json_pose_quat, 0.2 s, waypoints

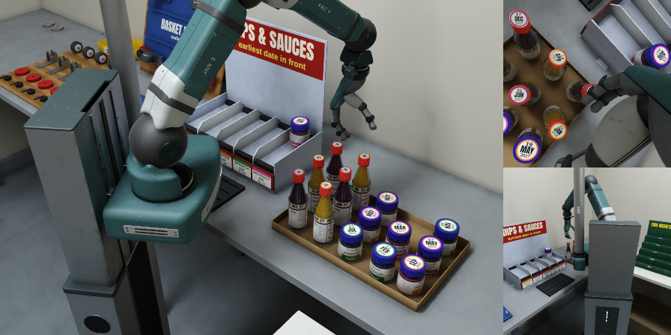R 461 310 243, 49 -33 -80, -69 41 -59, 73, tips 15 3 124, 24 91 125, 6 91 125. Base. Camera 390 -868 963, -14 80 -58, 99 15 -3
{"arm": {"position": [0.461, 0.310, 0.243], "rotation": [0.141, -0.467, 0.827, -0.280], "gripper": 0.073, "thumb": [0.015, 0.003, 0.124], "index": [0.024, 0.091, 0.125], "middle": [0.006, 0.091, 0.125]}, "base": [0.000, 0.000, 0.000]}

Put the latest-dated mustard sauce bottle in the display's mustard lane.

{"arm": {"position": [0.473, 0.298, 0.233], "rotation": [0.198, -0.613, 0.725, -0.244], "index": [0.024, 0.090, 0.125]}}
